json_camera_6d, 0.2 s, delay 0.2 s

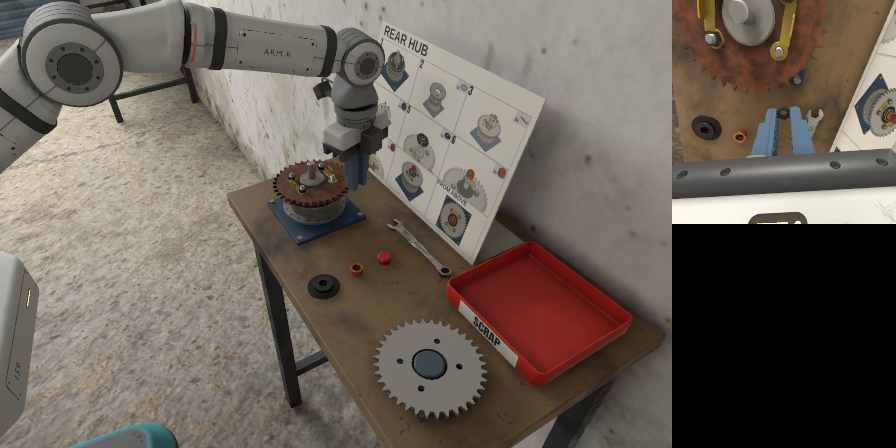R 37 -78 853, 4 76 65, 71 -48 52, 12. Base. Camera 605, -4 -76 -65
{"arm": {"position": [0.037, -0.078, 0.853], "rotation": [-0.703, -0.441, 0.558, 0.710, -0.477, 0.518], "gripper": 0.012}, "base": [0.000, 0.000, 0.000]}

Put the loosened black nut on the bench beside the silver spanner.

{"arm": {"position": [0.073, -0.004, 0.868], "rotation": [-0.487, -0.549, 0.679, 0.872, -0.344, 0.348], "gripper": 0.009}, "base": [0.000, 0.000, 0.000]}
